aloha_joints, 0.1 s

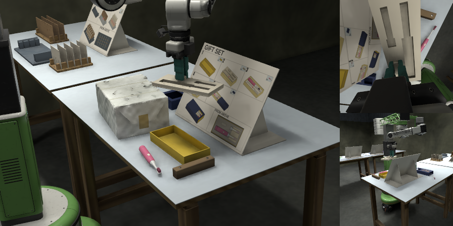R joints -7 95 98 129 -89 -81 -70, 507 -253 244, 0 0 -100, -79 -61 0, 13. Torso joints 493. Base. Camera 54 -1727 781, 24 88 -40, 96 -29 -6
[-0.123, 1.654, 1.706, 2.258, -1.547, -1.413, -1.216, 0.14, 0.493, 0.000, 0.000, 0.000]

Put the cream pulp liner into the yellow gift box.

[-0.029, 1.579, 1.809, 2.294, -1.416, -1.387, -1.161, 0.00, 0.494, 0.000, 0.000, 0.000]
